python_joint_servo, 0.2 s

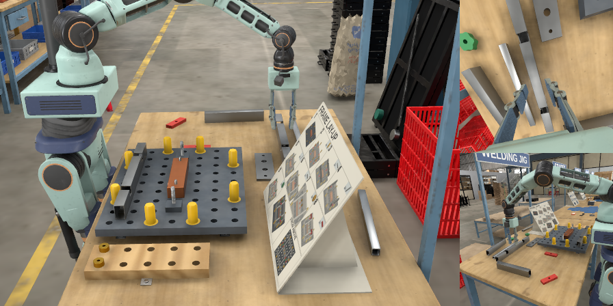R joints -32 69 -44 70 48 59 74, 642 103 894, 0 0 -100, -100 1 0, 46. Torso joints 451. Base. Camera 465 -1492 1523, 0 91 -42, 100 -1 -2
arm.servo_j([-0.567, 1.201, -0.759, 1.218, 0.845, 1.033, 1.296])
arm.gripper.move(0.046)
torso.move(0.451)
base.move(0.000, 0.000, 0.000)

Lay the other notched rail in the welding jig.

arm.servo_j([-0.552, 1.215, -0.750, 1.219, 0.851, 1.016, 1.281])
